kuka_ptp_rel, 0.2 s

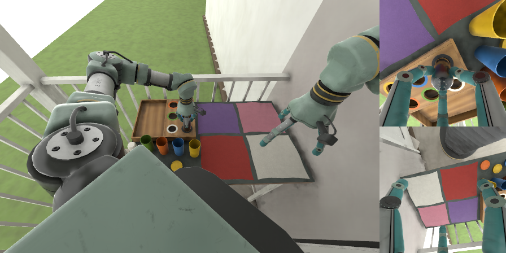R joints 97 16 -85 100 -122 118 135, 453 -12 341, 0 0 -100, 0 100 0, 142, tips 0 -82 147, 71 41 147, -71 41 147. L joints 74 64 -99 103 -126 82 -119, 433 382 104, 0 0 -100, -74 -68 0, 36, tips 0 25 146, 24 -13 146, -22 -13 146. Torso joints 453. Base. Head 41 53. Camera 79 50 702, 45 40 -80, 66 -75 0

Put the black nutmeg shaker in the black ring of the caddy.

L: PTP_REL {A1 -0.63, A2 -0.07, A3 -0.04, A4 -0.14, A5 -0.18, A6 -0.66, A7 0.34}
L: GRIP(21.3)
